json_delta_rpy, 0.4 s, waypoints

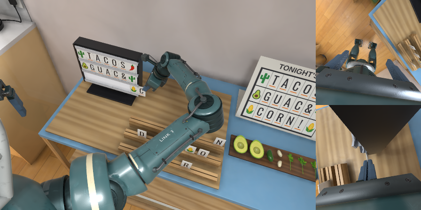R 501 -454 128, 26 37 -89, 81 -58 0, 1. L 289 -7 380, 0 0 -100, 0 -100 0, 110. Base. Camera -98 -272 832, 56 -23 -80, -30 -95 7

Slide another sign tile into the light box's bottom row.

{"right": {"position": {"x": 10.4, "y": 14.5, "z": 0.3}, "grip": 0.00}, "left": {"position": {"x": 0.1, "y": 0.0, "z": 0.0}}, "base": {"forward": 0.1, "left": 0.1, "turn_left": 0.0}}
